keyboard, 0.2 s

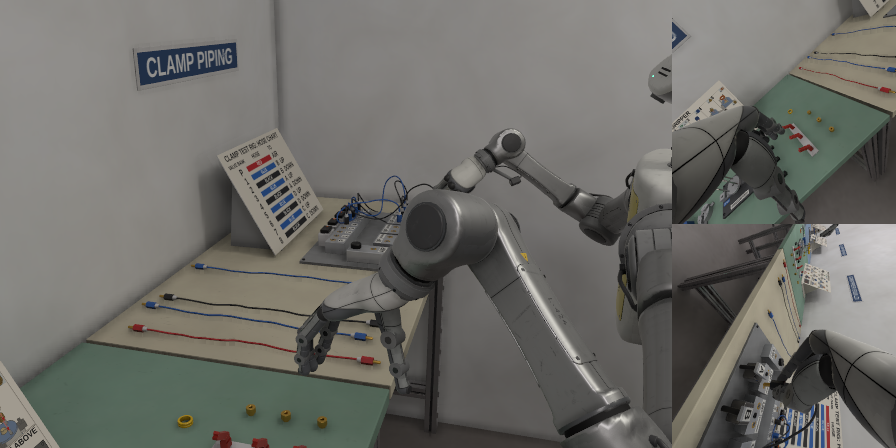R 262 475 1563, -58 71 40, -58 -1 -81, 0, tips 17 38 134, 18 60 136, 7 49 67, -11 47 60. L 24 417 679, 0 100 0, 89 0 -45, 104, tips 9 10 133, 25 -112 135, 7 -113 135, -11 -113 131. Base. Camera 1469, 0 32 95, 100 1 0

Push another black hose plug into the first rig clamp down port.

R> a46 r2 w6 k1 e1 x1
